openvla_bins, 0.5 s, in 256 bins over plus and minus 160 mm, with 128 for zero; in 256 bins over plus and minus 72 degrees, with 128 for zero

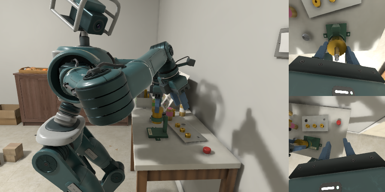R 136 30 645, 40 79 46, 46 26 -85, 40. L 67 62 875, -6 96 26, -20 24 -95, 56. Base. Camera 1208, 4 -96 -26

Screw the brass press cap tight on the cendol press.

128 128 128 128 128 128 92 128 128 128 123 222 152 110 128 128 128
